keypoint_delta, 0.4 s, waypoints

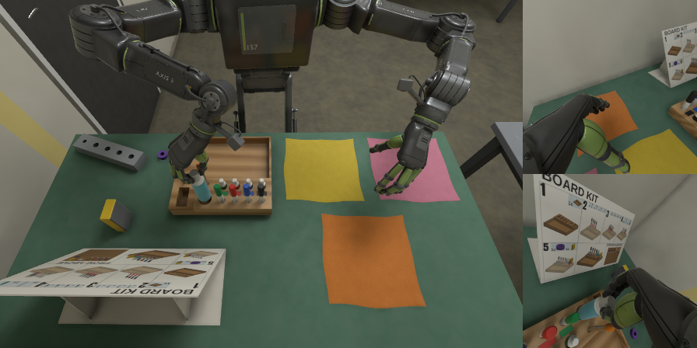R -184 565 339, -4 100 0, -83 -3 -55, 16, tips 15 30 124, 24 60 125, 6 61 125, -10 43 56, -22 42 51. L 279 557 346, -46 89 3, 8 0 100, 96, tips 15 12 123, 21 -106 124, 4 -106 125, -13 -107 122, -28 -104 102. Base. Camera 760, -2 86 51, 100 2 0

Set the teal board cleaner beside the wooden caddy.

R499506500489500492513501508t501521493i498493497m500487494r500500500l500500500 L499499500500500500500500500 B500500500
